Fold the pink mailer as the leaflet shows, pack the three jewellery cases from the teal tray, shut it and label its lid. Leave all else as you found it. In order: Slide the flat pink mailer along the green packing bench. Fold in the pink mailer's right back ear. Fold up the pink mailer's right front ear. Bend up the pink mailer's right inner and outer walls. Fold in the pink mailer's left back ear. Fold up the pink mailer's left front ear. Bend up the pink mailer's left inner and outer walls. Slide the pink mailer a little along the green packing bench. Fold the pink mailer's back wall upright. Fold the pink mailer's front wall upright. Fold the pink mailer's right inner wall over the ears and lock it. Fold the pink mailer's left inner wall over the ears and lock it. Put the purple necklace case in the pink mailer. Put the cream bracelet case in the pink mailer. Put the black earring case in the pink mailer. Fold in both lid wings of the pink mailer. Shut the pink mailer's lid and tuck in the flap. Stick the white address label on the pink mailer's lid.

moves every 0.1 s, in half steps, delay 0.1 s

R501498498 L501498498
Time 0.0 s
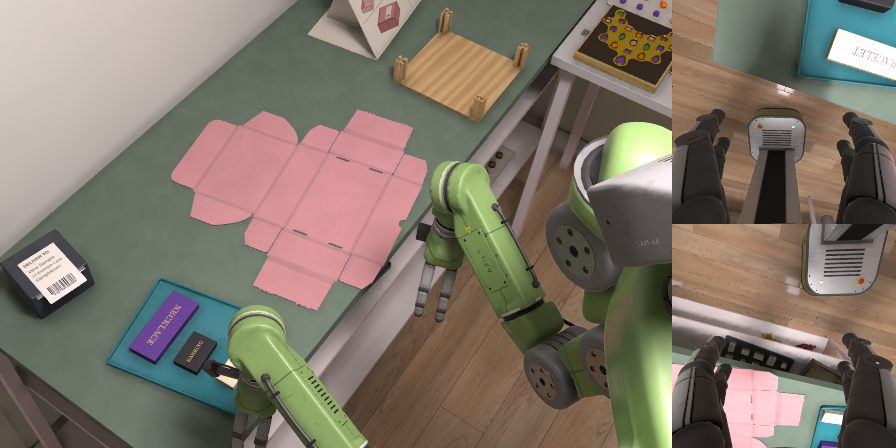C553 R556804456500600500470500405126t518426647i518574647m482574647r482426647e593766394 L481813395500600500530500595126t518574647i518426647m482426647r482574647e531766338

B500498499
B499492497
B499484493
B498476489
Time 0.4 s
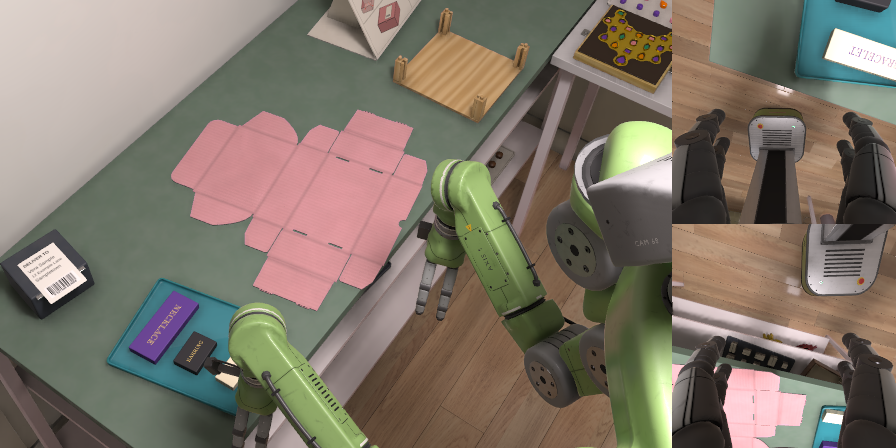C553 R557803459500600500469500405126t518426647i518574647m482574647r482426647e595766397 L482813398500600500531500595126t518574647i518426647m482426647r482574647e532766342

B497468486
B496461483
B496455481
B495451478
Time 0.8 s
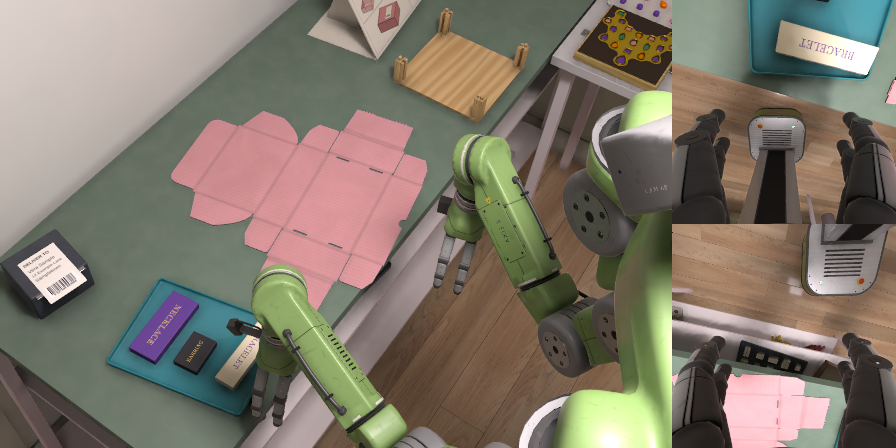C553 R570804476500600500465500406126t518426647i518574647m482574647r482426647e603766411 L492813419500600500536500593126t518574647i518426647m482426647r482574647e538766360

R503500499 B494446476
B494442474
B494440474
B494439473
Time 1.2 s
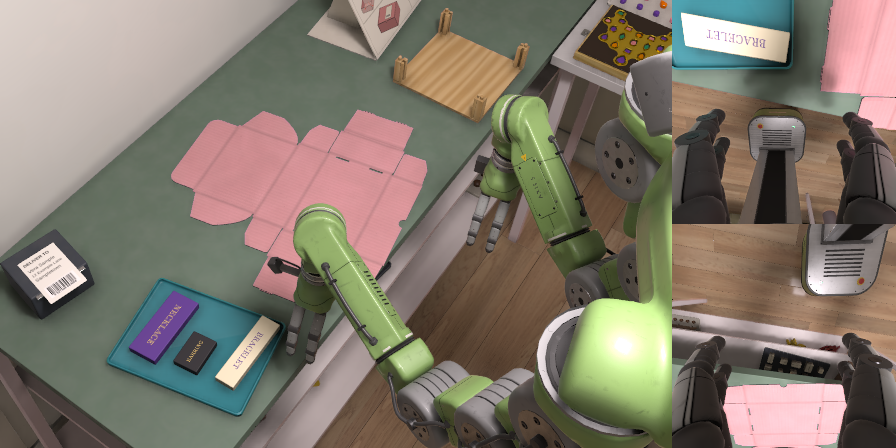C553 R589804499500600500458500409126t518426647i518574647m482574647r482426647e618766433 L507813449500600500542500591126t518574647i518426647m482426647r482574647e549766386

B494439473
B494439473
B494441474
B494443475
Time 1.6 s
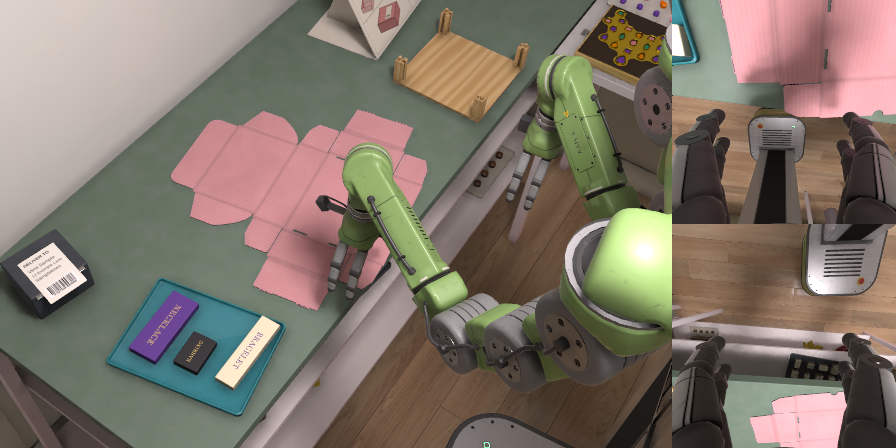C553 R609804521500600500451500413126t518426647i518574647m482574647r482426647e631766449 L524813476500600500549500587126t518574647i518426647m482426647r482574647e560766407

B495447477
B495453479
B496458481
B497464484
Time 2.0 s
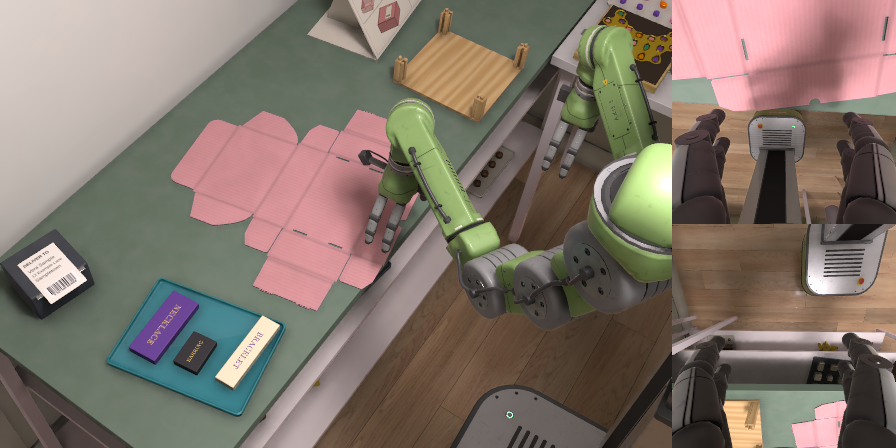C553 R630804540500600500446499416126t518426647i518574647m482574647r482426647e647766467 L542813500500600499554501584126t518574647i518426647m482426647r482574647e573766430

B498471488
B498479491
B498487494
hold
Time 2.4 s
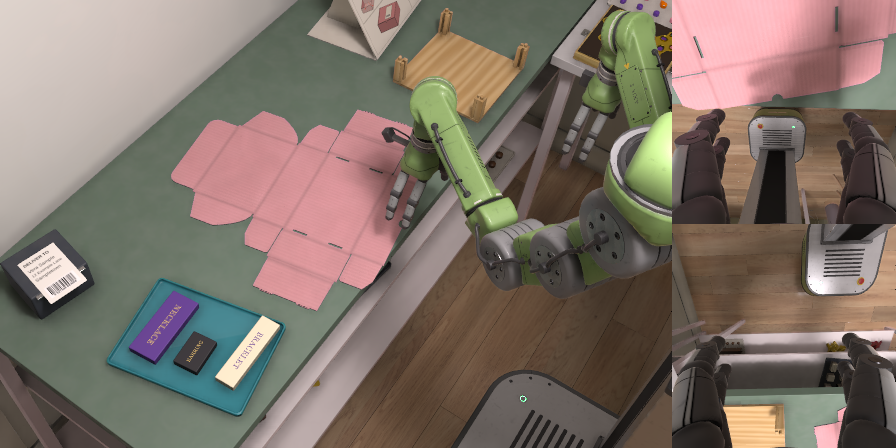C553 R642804549500600500443500418126t518426647i518574647m482574647r482426647e658766478 L552813513500600499557501582126t518574647i518426647m482426647r482574647e582766444

hold
hold
hold
hold
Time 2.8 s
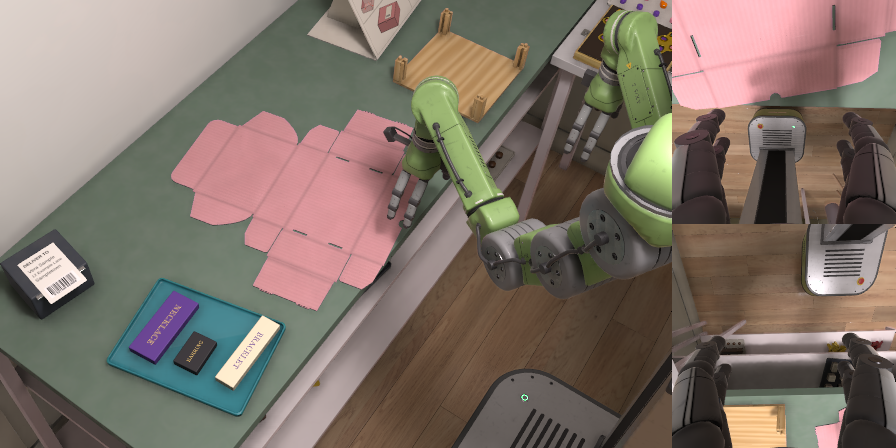C553 R641803548500600500443500418126t518426647i518574647m482574647r482426647e658766478 L551813512500600500557500582126t518574647i518426647m482426647r482574647e582766444

hold
hold
hold
hold
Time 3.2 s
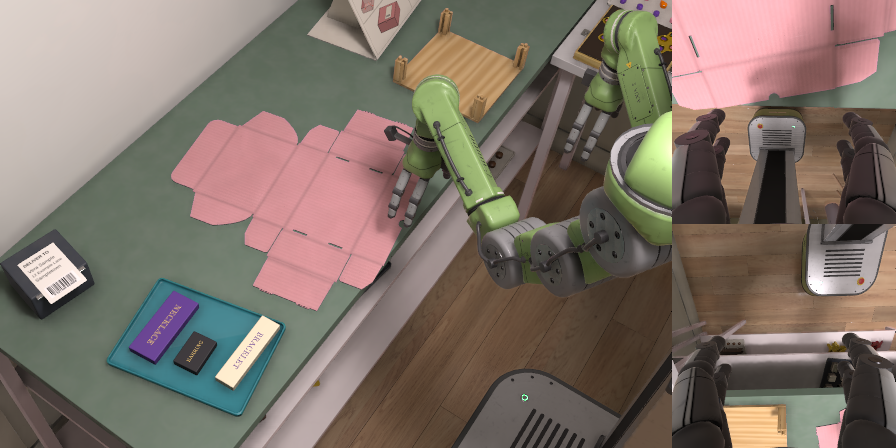C553 R642804549500600500443500418126t518426647i518574647m482574647r482426647e658766478 L552813513500600500557500582126t518574647i518426647m482426647r482574647e582766444

hold
R457494521500494500500t500505500i500495500m500495500r500505500e496492531 L459472507504468502500t500495500i500505500m500505500r500495500
R414492545502484501500e486480562 L419446517505436503500e478480514
R391490547502472501500e476478568 L398440509508416502500t500495500i500505500m500505500r500495500
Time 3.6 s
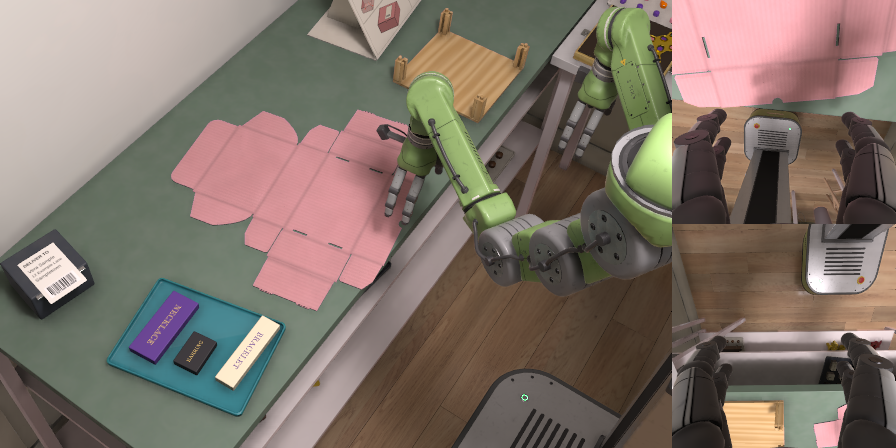C553 R633803553500600500447500415123t518430647i518569647m482569647r482431647e657764484 L544807515498600502538498593124t518570647i518430647m482430647r482570647e578763447

R385490536504464502500t500503500i500496500m500496500r500504500 L397454488506406501500t500497500i500504500m500504500r500496500
R384486524505460503500t500503500 L397460470508402502500t500497500i500504500m500504500r500496500
R383486513505458503500t500503500 L401472457510400503500i500501500m500501500r500499500
R381486503505458503500t500507502i500488502m500488502r500512502 L408484456509400504500t500493502i500512503m500512503r500488503
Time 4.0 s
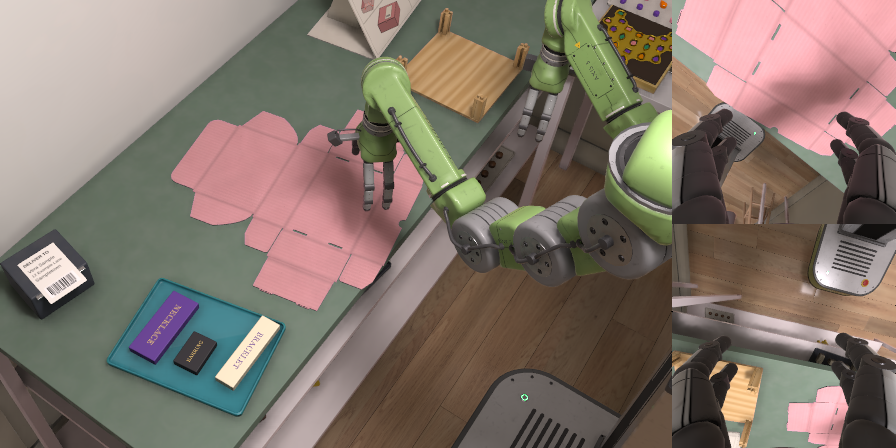C553 R608801560500600502473502404116t518434647i518566647m482566647r482434647e649762497 L521800510495600506467493594115t518566647i518435647m482435647r482565647e568760447

R382488497505458504500t500500499i500499500m500499500r500501500 L418496463507400503500t500500499i500501500m500501500r500499500
R382490492505458504500t500505501i500491501m500491501r500509501 L432510476507400503500t500496501i500509501m500509501r500491501
R383492486503458504500t500498499i500505499m500505499r500495499 L445518489507406503500t500487501i500520501m500520501r500480501
R383492481504458502500 L470514497505442503500t500501500i500495499m500495499r500505499
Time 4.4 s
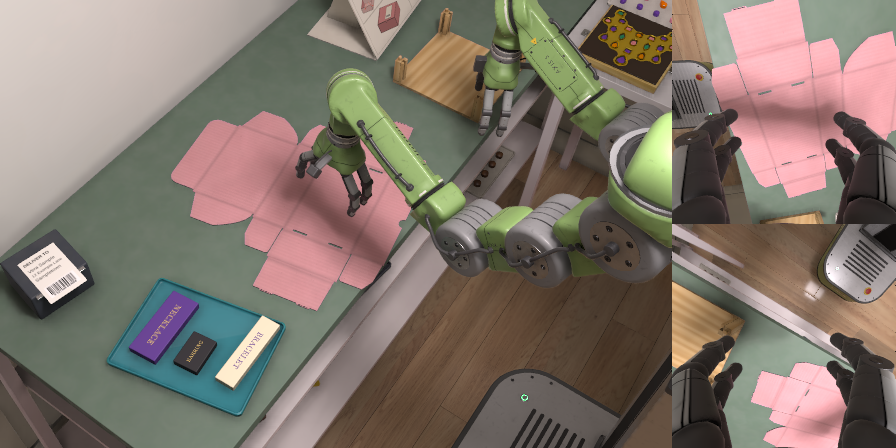C553 R583799559498600504503504400105t518438648i518559648m482559648r482441648e637760505 L506801505489599505414488549098t518560648i518445649m482445649r482555649e563758446

R382492477505456503500t500497499 L492504498504478502500r500510498
R383494471505454504500i500503499m500503499r500497499 Lt500509498
R388494466505454504500 Li500494498m500494498
R387496463505452504500
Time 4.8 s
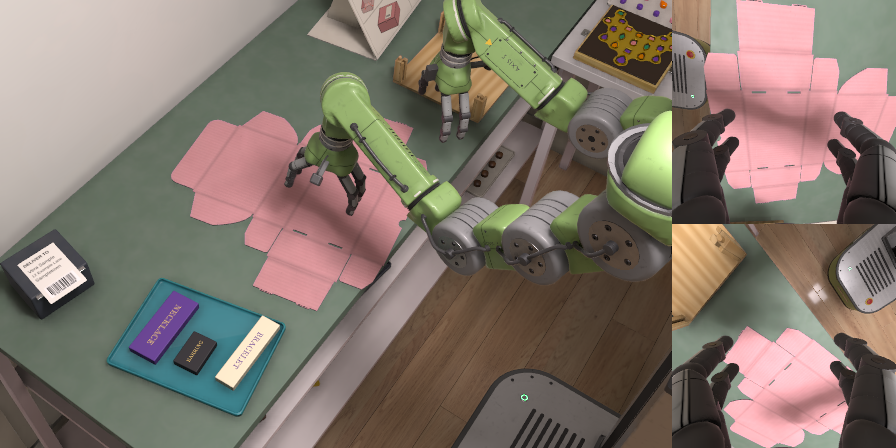C553 R558798553495600506535507407114t518435647i518565647m482565647r482435647e623756508 L504802505488599506409486540113t518565647i518436647m482436647r482564647e563758446

R387498463505450504500 L501498498
R387500463505444504500
R388504464505436503500
R398514471507424503500
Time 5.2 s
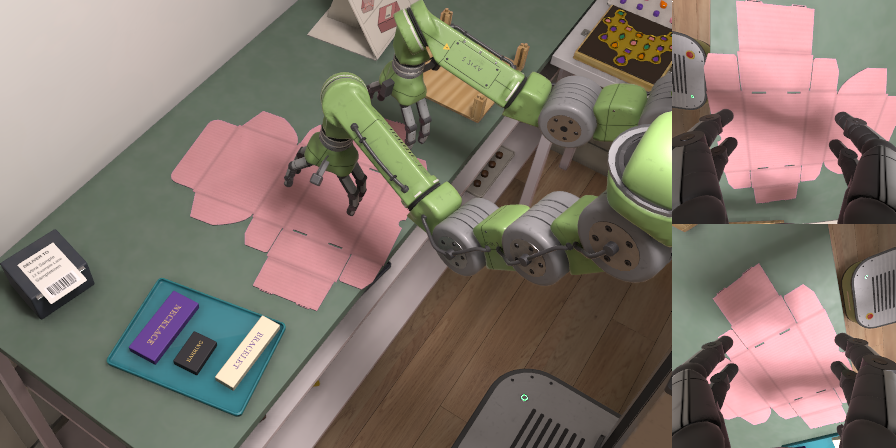C553 R533799546492599506569510429114t518435647i518565647m482565647r482435647e607750509 L504802505488599506409486540114t518565646i518435647m482435647r482564647e563758446

R416518482506420505500
R452512490505448504500
R484502497503480504500
hold
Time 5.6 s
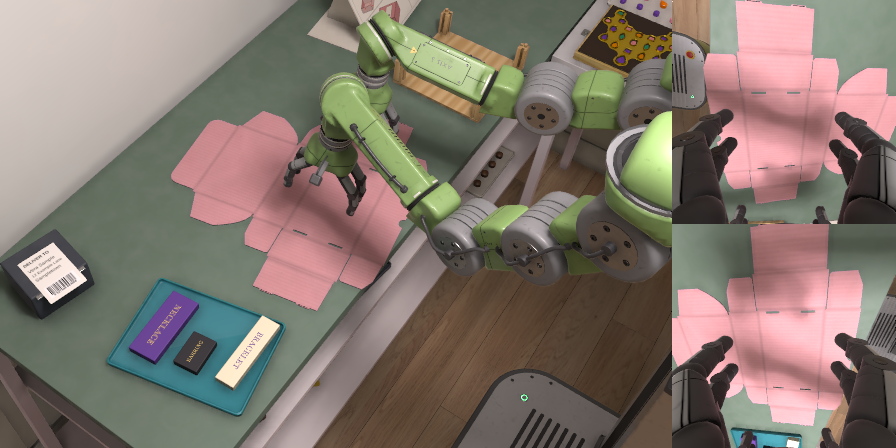C553 R521802544488599506591513460114t518435647i518565647m482565647r482435647e600745510 L504802505488599506409486540114t518565646i518435647m482435647r482564647e563758446

hold
hold
R503500499
hold
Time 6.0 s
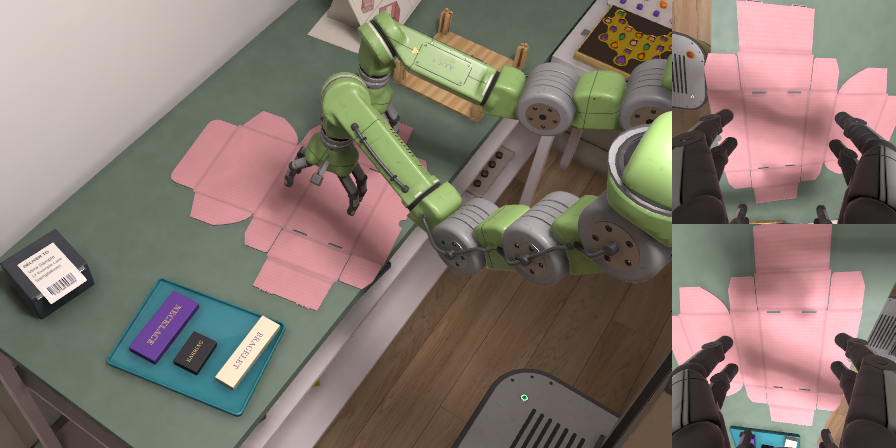C553 R521802544488599506591514460114t518435647i518565647m482565647r482435647e600745510 L504802505488599506409486540114t518565646i518435647m482435647r482564647e563758446

L502498496
hold
hold
hold
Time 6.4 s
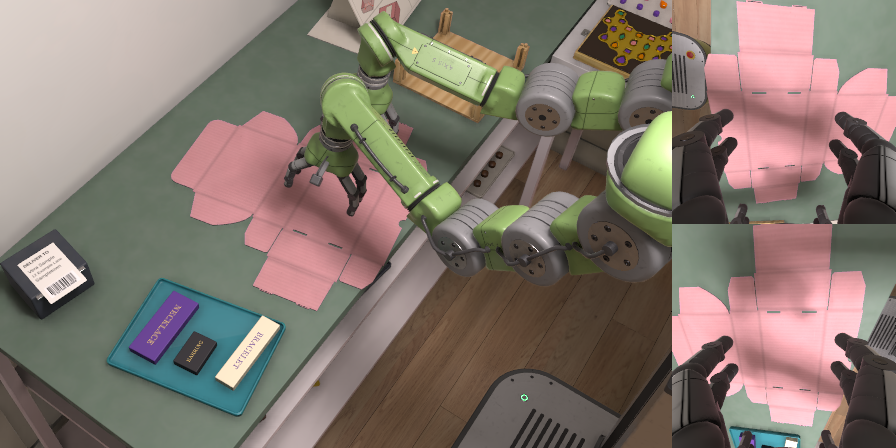C553 R521802544488599506591514460114t518435647i518565647m482565647r482435647e600746510 L504802505488599506409486540114t518565646i518435647m482435647r482564647e563758445

R503502499 L503502499
R501514498e496516503 L503514499e497514505
R501530498e496534503 L503530499e496532505
R503544499e496544503 L501544498e496542503
R502550501e496542503 L500552500e499542502
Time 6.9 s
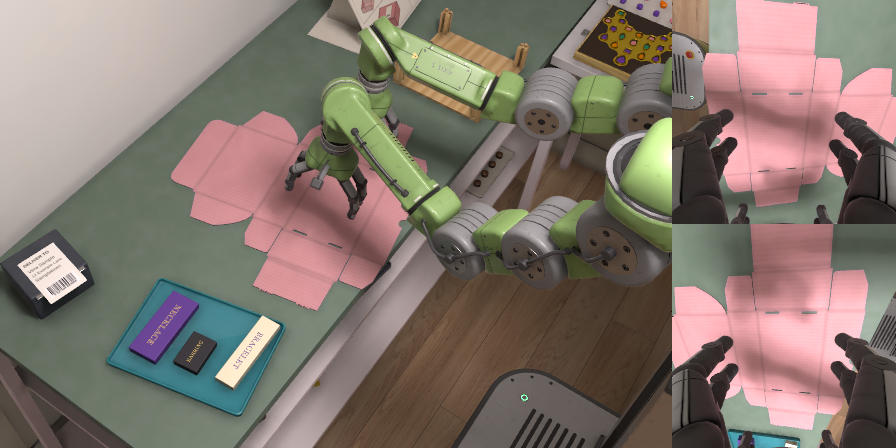C553 R521807544488599506591514460114t518435647i518565647m482565647r482435647e600752510 L505807505488599506409486540114t518565646i518435647m482435647r482564647e563764445

R503550499e497542501 L501548498e499542502
R502544496e497542501 L504544497e499542502
R502540496e497540501 L501540498e498540504
R503538499e496540503 L501538498e496540503
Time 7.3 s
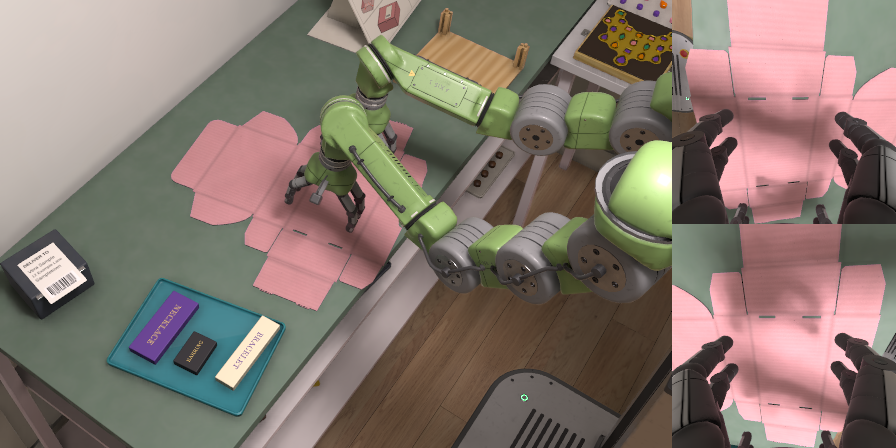C553 R521818544488599506591514460114t518435647i518565647m482565647r482435647e600761510 L505818505488599506409486540114t518565646i518435647m482435647r482564647e563774445

R503530499e496538503 L501530498e496538505
R503516499e496524503 L503516499e496526505
L503502499
hold
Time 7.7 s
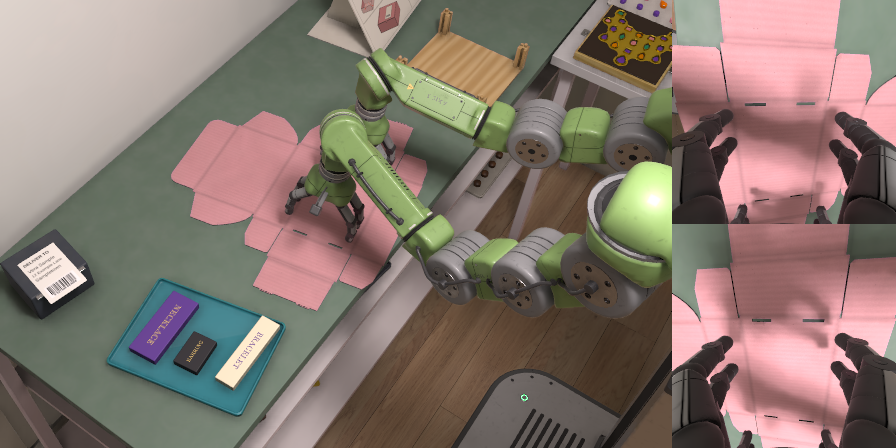C553 R521823544488599506591514460114t518435647i518565647m482565647r482435647e600767510 L504823505488599506409486540114t518565646i518435647m482435647r482564647e563780446

hold
hold
R500526504 L500528504
R497550510 L497554510
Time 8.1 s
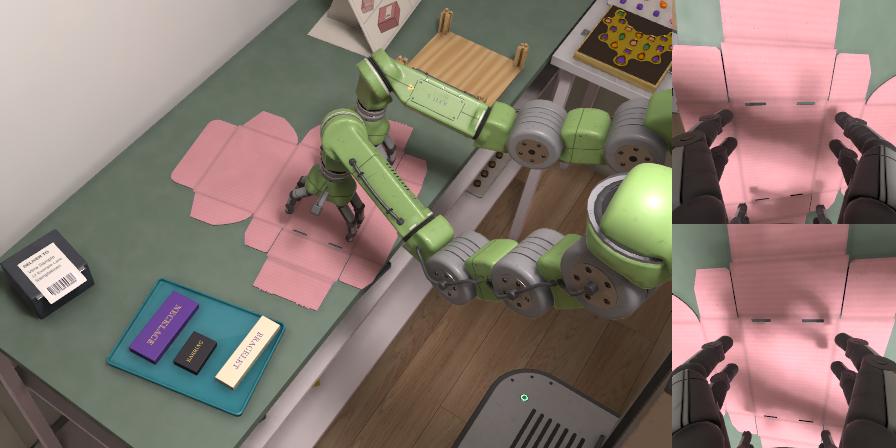C553 R521823544487599506591514460114t518435647i518565647m482565647r482435647e600767510 L504823505487599506409486540114t518565646i518435647m482435647r482564647e563779446

R499550506 L499552506
R502530501 L502530501
R519514489500504500500 L513514491498502499500
R535512477497508496500 L525512481497506496500
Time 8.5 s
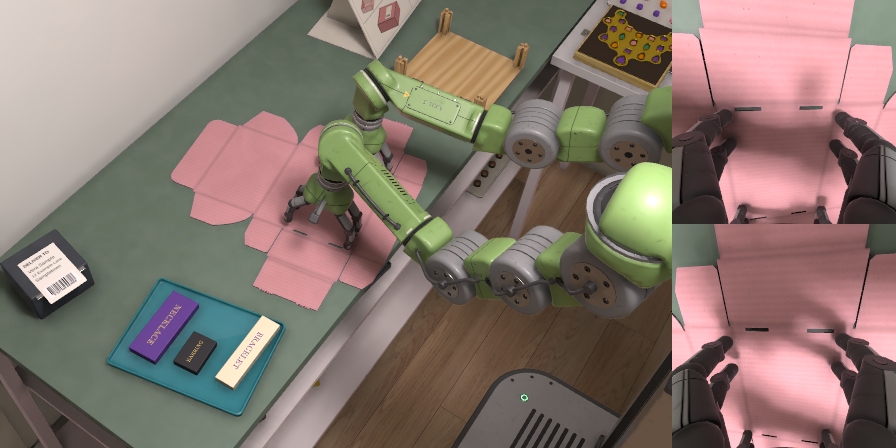C553 R521831545488599506591513460114t518435647i518565647m482565647r482435647e600768510 L504832506488599506409487540114t518565646i518435646m482435646r482564647e563780446

R552514465496510494500m500501500 L536512471498510495500
R563514457496512494500 L543512465496514494500
R570514451497514492500m500504499 L549512462495516493500i500498500
R573516451497516492500 L552512461495516493500m500497500
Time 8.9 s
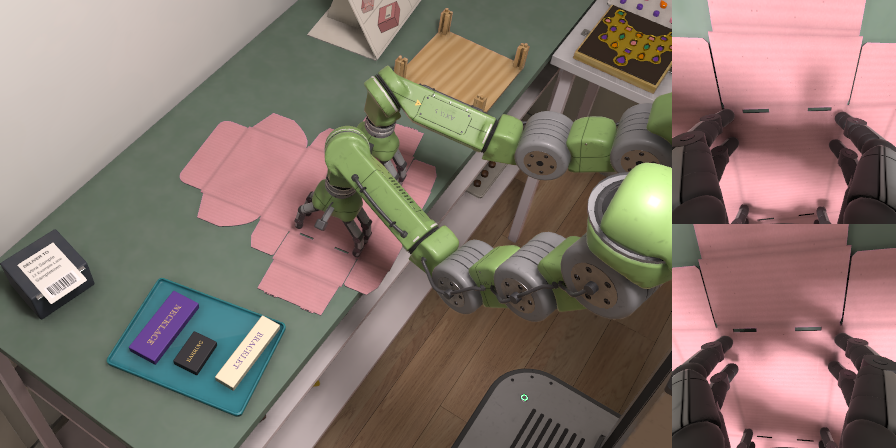C553 R532832538493600503588508452114t518435646i518565647m482562647r482435647e609775505 L511833501493600504412492548113t518565646i518436647m482437647r482564647e567784441

R572516452495516491500m500505499 L551512462495516493500
R569514453495514491500m500505500 L549512463496514494500
R556512462498510495500 L541510471497512496500m500497500
R542510472499508497500m500501500 L531508477496510498500
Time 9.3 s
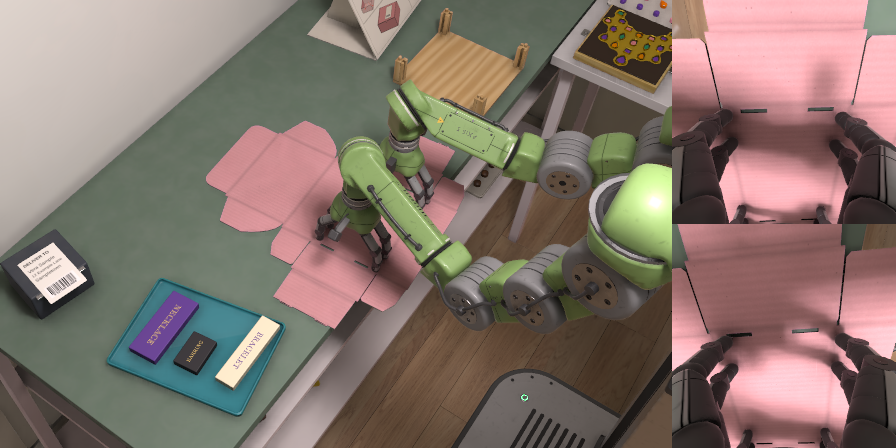C553 R544834530499600501583501444115t518435646i518566646m482566646r482435647e616779501 L520834495499600501417498555114t518565646i518435647m482436647r482564647e571788437

R533508478498506499500m500499500 L524508483498508499500
R526504483500506500500i500499500r500501500 L520508485
R516490490m500499500 Lm500496499
R507472495m500499500r500502500 L508508493
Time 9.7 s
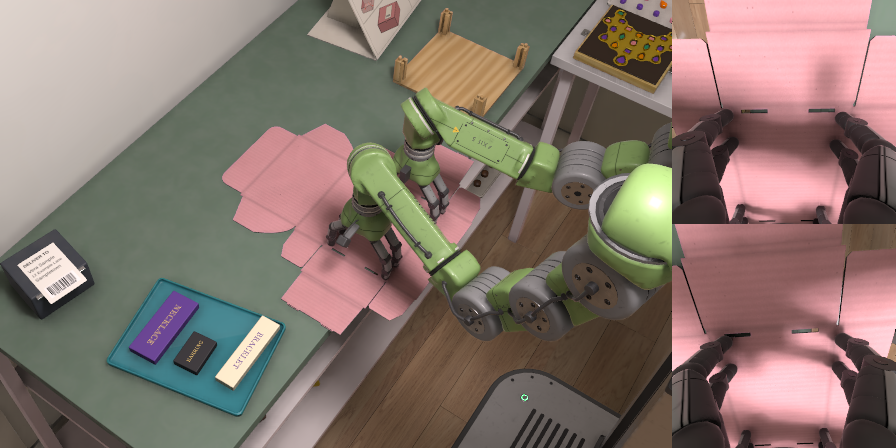C553 R551834525500600500580500440114t518435646i518565646m482566646r482434646e623782498 L525834491500600500420500560114t518565646i518435647m482437647r482565646e574790434

R501458498
R501458498 Lm500495498
R502474496r500499500
R501490498r500499500 Lm500494499
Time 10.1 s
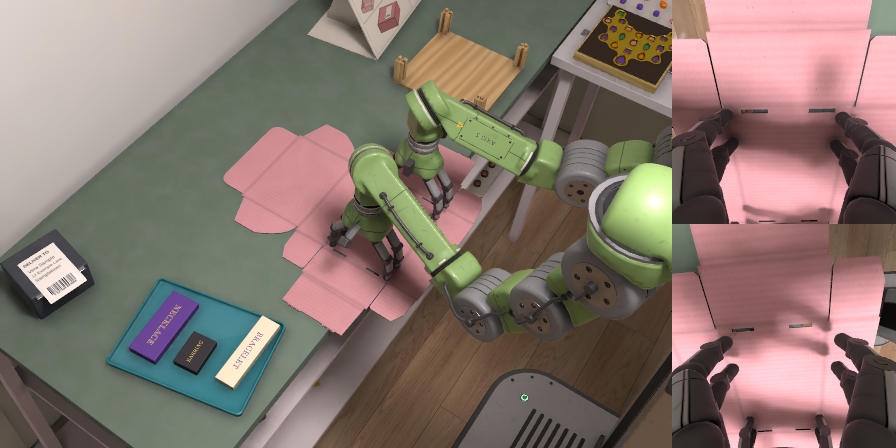C553 R551826525500600500580501440114t518435646i518564646m482565646r482436646e622780498 L525834491500600500420500560114t518565646i518435647m482437647r482565646e574790434

Lm500494499
hold
R501496503498502499500t500503500i500497500m500497500r500503500 Li500499500m500494498
R498482517494520499500t500509500i500491500m500491500r500509500 Lr500500501
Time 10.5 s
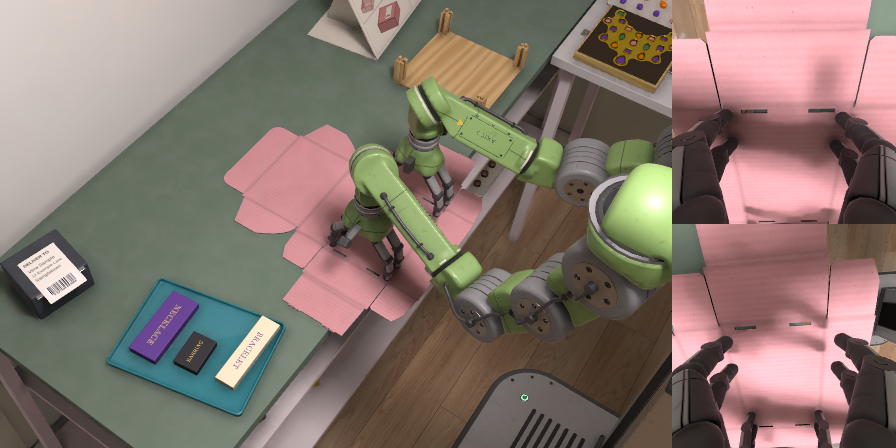C553 R551826525500600500580500439113t518435647i518564646m482565646r482435646e622779499 L525834491500600500420500560114t518565646i518435647m482436647r482565646e574790434

R496466536487538498500t500512500i500488500m500488500r500513500 L504510495m500493498
R495462548483552498500i500488500m500488500r500513500
R492468554481558498500t500506500i500488500m500488500r500513500 L504510495498502499500
R488474561480558495500t500504500i500495500m500489500r500506500
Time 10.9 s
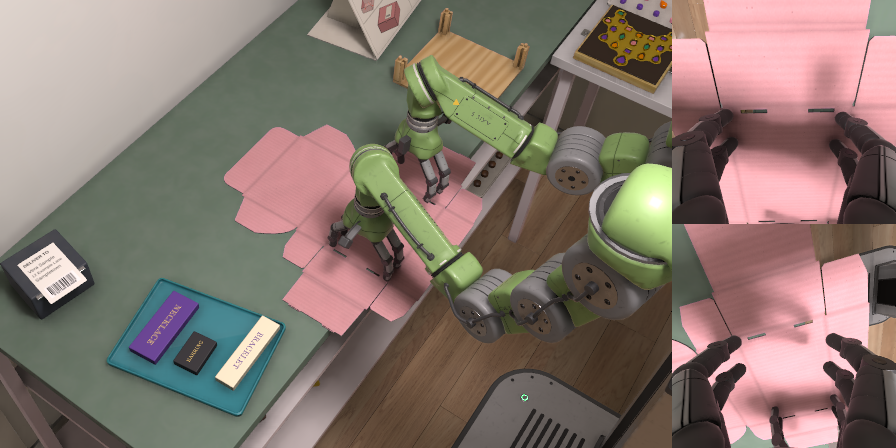C553 R550820532499600490558492419089t518447647i518552646m482552646r482448646e617774506 L525834491499600501420499560114t518565646i518435647m482436647r482565647e575790434

R489476565480558495500t500505500i500495500m500495500r500506500
R485478568481558498500t500507500i500495500m500496500r500504500 L505510494502502505500
R484482566481558498500t500499500i500495500m500495500r500505500 L508506493507500512500m500493499
R482484560481558498500t500510500i500479498m500478498r500521498 L508506493508500515500
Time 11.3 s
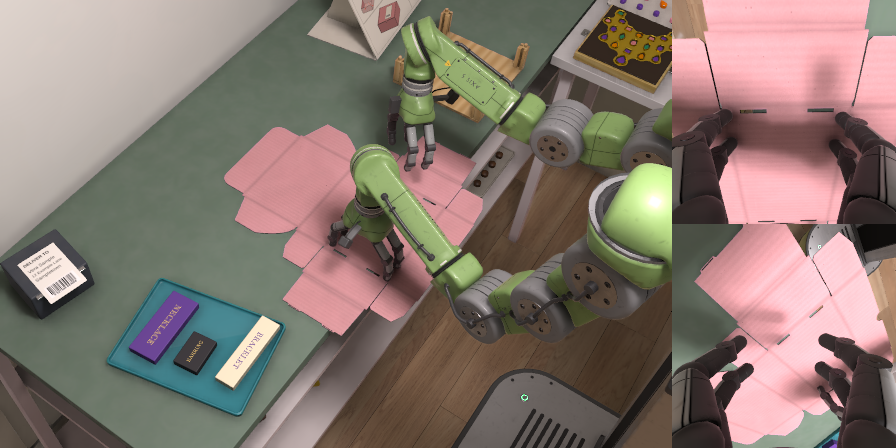C553 R547815546495597476519477404075t518453647i518545646m482545646r482456646e611769519 L525834491497600502420496560115t518565646i518434646m482435646r482564647e577791432

R481488553481558498500t500502500i500499500m500499500r500501500 L508504493510500516500i500501500m500494499r500501499
R478494547483560498500t500504500 L509504491512502517500
R476500537483560498500 L508504493512502517500i500502500
R468508516481560498500m500505500 L508506493509500518500i500502501
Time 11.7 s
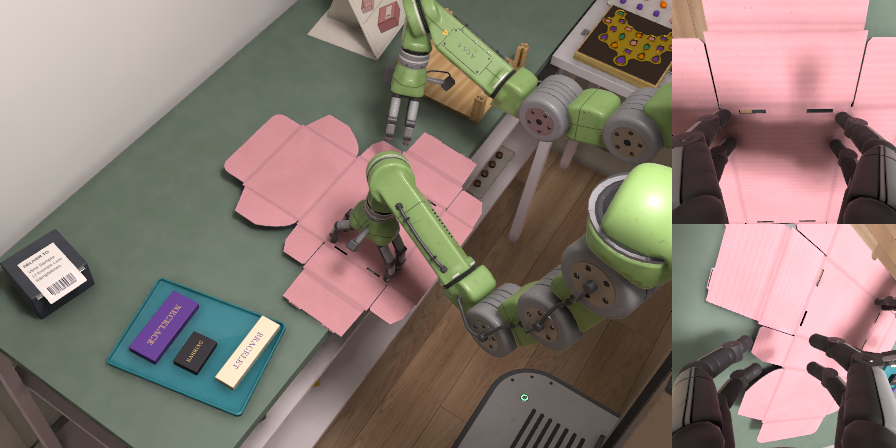C553 R542813557485593467476464410068t518457647i518540646m482540647r482460646e609766528 L526832491486599510421483559116t518565646i518433646m482434647r482565646e582795427

R464520501483554498500 L508504493510500516500i500503501
R475532492491534500500 L505506494508500511500m500495499
R490540493 Li500504501
R498544495500502500500 Lm500496499
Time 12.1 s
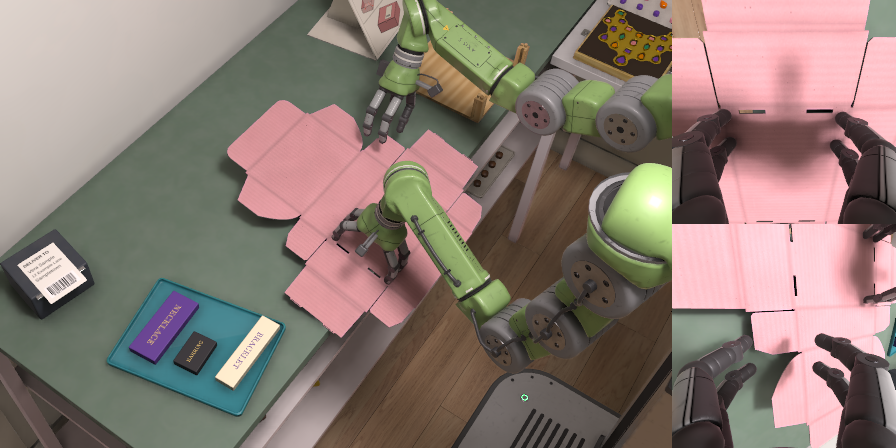C553 R536818558475590464450456426070t518457647i518543646m482542646r482458646e608768529 L526832490478596516423473558116t518565646i518433646m482434646r482565646e585796423

R496542494 Li500505501
R486526478
R475504459504500500500 L502510496498500499500i500506502m500497499
R476482453518500491500 L498514499490500489500r500499501
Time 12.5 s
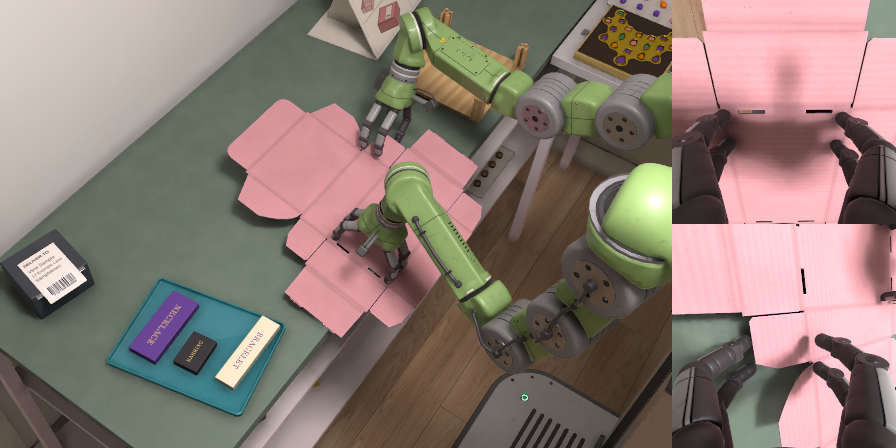C553 R534825556476590463449456426070t518457647i518543646m482542646r482458646e608768528 L526832490478596516423473558116t518565646i518433646m482433646r482566646e585796423

R476466453529500481500 L496518500482500478500t500500501i500507502
R466476446534500474500t500504500 L495518502482502473500i500508502m500498500
R455492445536500475500t500503500 L497518501483500476500i500509502
R452500439 L498514499488500483500m500499500
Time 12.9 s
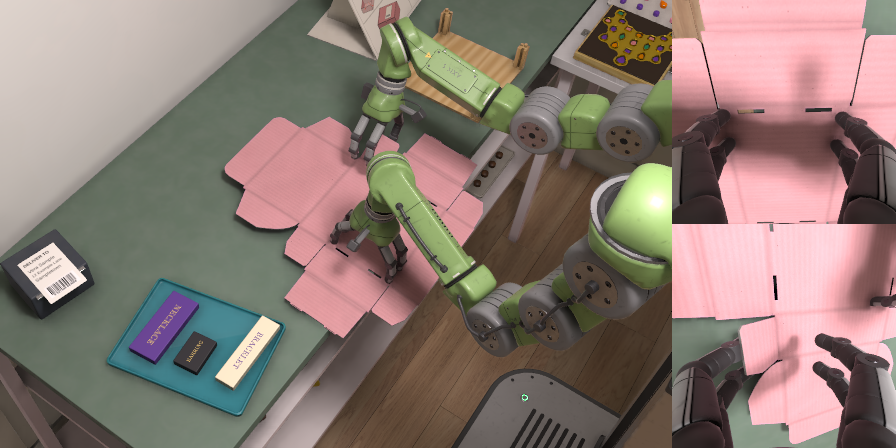C553 R528821546489598483445480419070t518456647i518543646m482543646r482457646e600768516 L526833491494600504420493560117t518565647i518432646m482433646r482566647e576791433

R454504434501500498500 Lt500498500m500506501r500495501
R459518438488500507500 L504510497498500499500t500493501i500514503m500513503r500489502
R468530451484500510500 Lt500488502i500520504m500520503r500481503
R496508494496500503500 Li500519503m500519503r500482503
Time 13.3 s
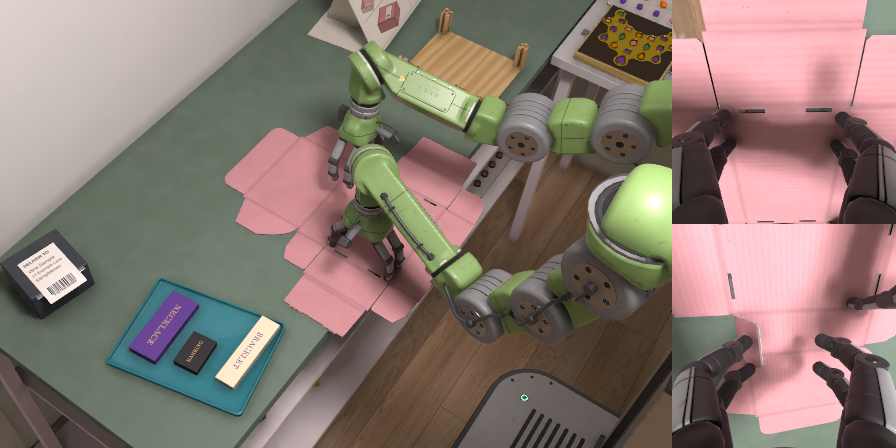C553 R518824533490598484445481419070t518457647i518543646m482543646r482457646e595766512 L525834491499600500420499560114t518564647i518434646m482435646r482565647e575790434

R525478536512500494500 Lt500493501i500514503m500515503r500487502
R542476560514500494500t500499500 Lt500500499i500506501m500505501r500495501
R553492561507500495500 Lt500503499i500502500m500501500r500499500
R578502522498500495500 Lt500505499i500499500m500499500r500501500
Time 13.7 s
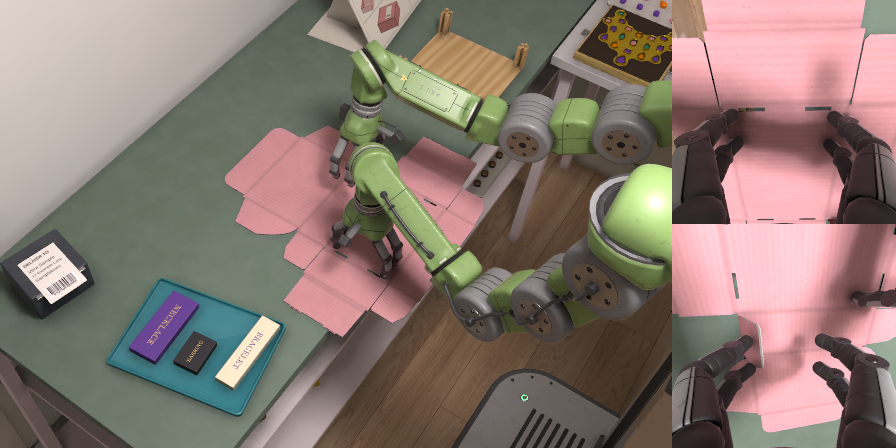C553 R524822540492599489445486418069t518458647i518543646m482543646r482457646e599768514 L525833491500600500420500560099t518556648i518441648m482442648r482558648e574790435

R604504477490502497500 Lt500508499i500493498m500491498r500509498
R621506456479502499500 L505514494i500492498m500491498r500511498
R625506458467502500500 Li500492498m500490498r500512497
R626510463459504498500 Li500493499m500492499r500508498
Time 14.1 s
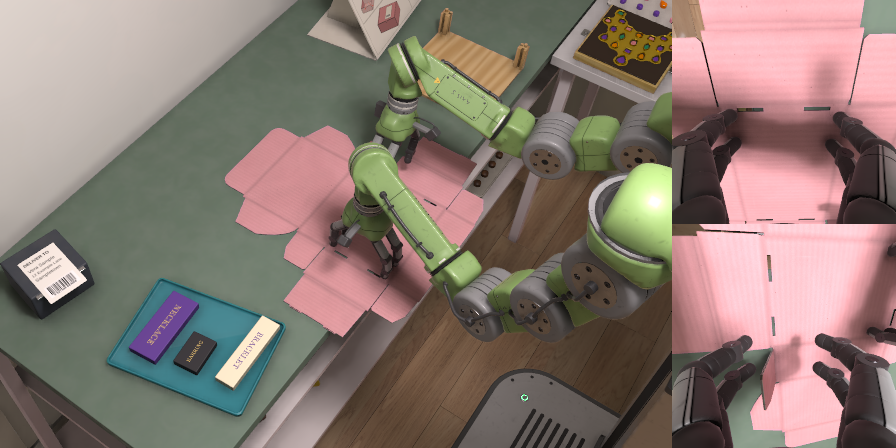C553 R546822537492597479443479420069t518457647i518543646m482543646r482457646e617780511 L525834491500600500420500560113t518565647i518436646m482436646r482563647e574790434

R626514468457504497500 Lm500497500r500506499
R626518474463502498500 Lm500502501r500501500
R619524477472502498500 Li500498500m500504501r500496501
R584534483e551488476 Li500501501
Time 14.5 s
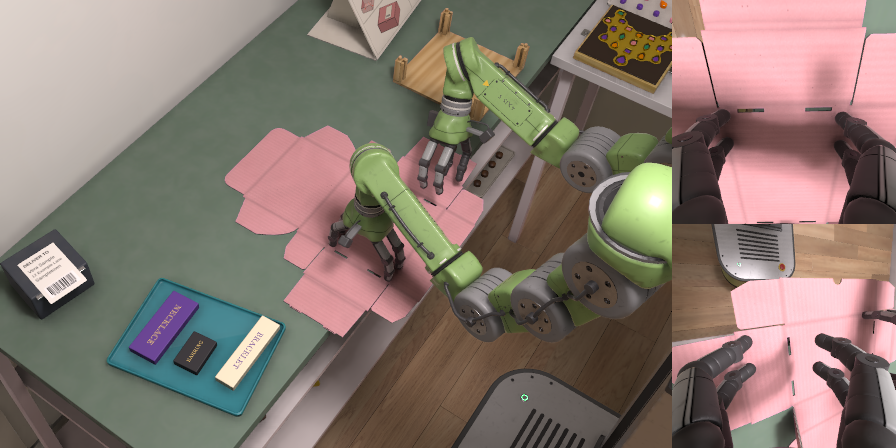C553 R572825530491589454441458431069t518457647i518543646m482543646r482457646e636781506 L525834491499600500420499560118t518566647i518431646m482431646r482570645e575790434

R538542490495500497500e522502486 Lt500499500i500502501m500505501
R510544494e504506495 Lr500498501
R497540492 Lt500497500i500503501m500505501r500497501
R484522477 Li500504501
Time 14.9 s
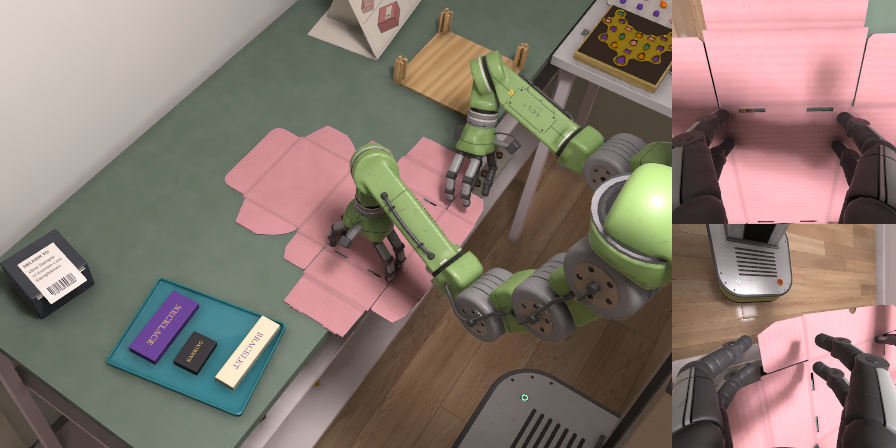C553 R580834528492586450441456433070t518457647i518543646m482543646r482457646e639782504 L526834491500600500420500560119t518566646i518431646m482432646r482567646e575790434

R474502461 Li500505501m500506502
R478466463509498495500 Lt500498501i500506501m500507502r500497501
R483436470519494489500 Li500507501
R476432457530490479500t500503500e479440479 Lm500508502r500496501e504504497
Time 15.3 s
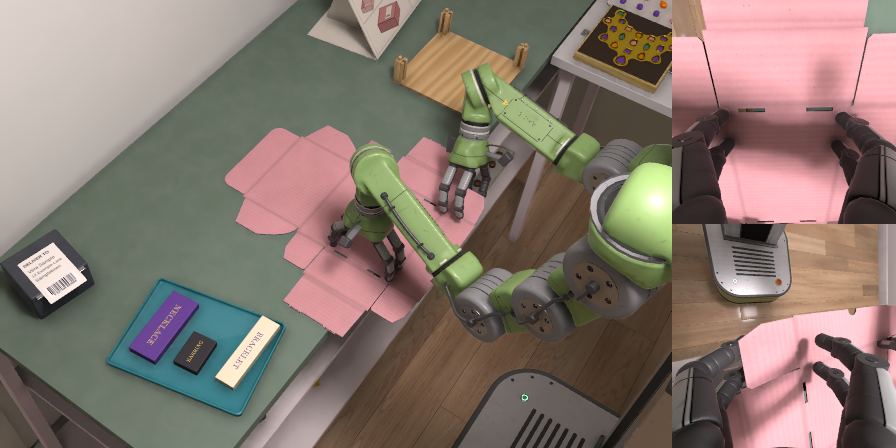C553 R577833522494588453440459431072t518454647i518543646m482543646r482457646e638783502 L526834491500600500420500560116t518565646i518433646m482432646r482567646e574790434

R463446438538488472500t500503500i500494500m500494500r500506500e466430473 Li500505501e502504501
R455464427530490479500i500501500m500501500r500500501e466446475 Li500505501m500508502
R452482428i500501500m500501500r500499500e471470482 Le504500497
R458502440496502503500 Lm500509503r500495502
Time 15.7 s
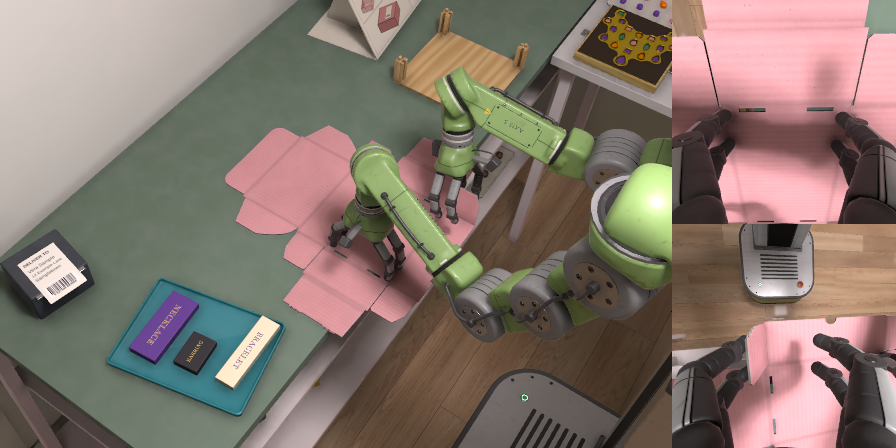C553 R569822510512596475442487420068t518457647i518541646m482541646r482457647e631769496 L526834491500600500420500560115t518565646i518434646m482433646r482566646e575789434

R467518453488504507500 Li500506502
R476524466487504509500
R489520481490502506500
R510494511503500499500r500503500 Lr500495501
